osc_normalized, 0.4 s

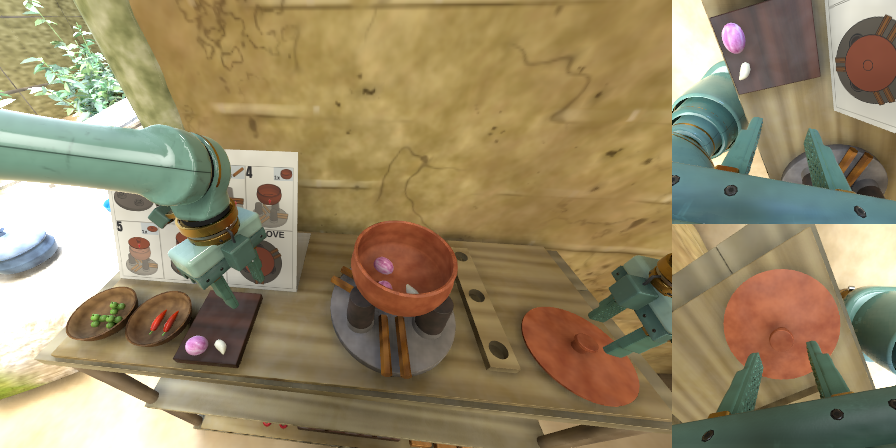R 398 -414 903, 1 1 -100, -96 27 -1, 48. L 401 173 951, -4 -8 -100, 90 -44 0, 46. Base. Head 5 41. Camera 193 7 1281, 75 6 -66, 8 -100 0

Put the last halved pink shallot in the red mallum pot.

[0.000, 0.000, 0.000, 0.000, 0.000, 0.000, 0.13, -0.241, 0.477, -0.233, -0.044, 0.008, 0.229, 0.17, 0.000, 0.000, 0.000, 0.000, 0.000]
